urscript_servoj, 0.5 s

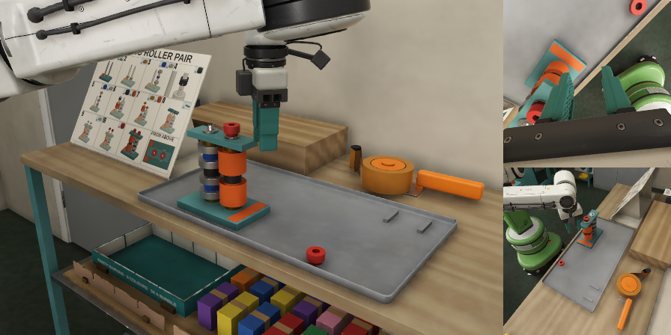R joints 56 102 -93 106 -79 84 78, 759 -12 181, 0 1 -100, -48 -88 0, 38. Torso joints 405. Camera 248 -585 432, 60 71 -37, 76 -64 0
servoj([0.9731, 1.7825, -1.6218, 1.8481, -1.3776, 1.4606, 1.3603])
rq_move(151)
set_torso([0.405])

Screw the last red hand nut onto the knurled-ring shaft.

servoj([1.1766, 1.6321, -1.7261, 1.7938, -1.5433, 1.4032, 0.3628])
rq_move(140)
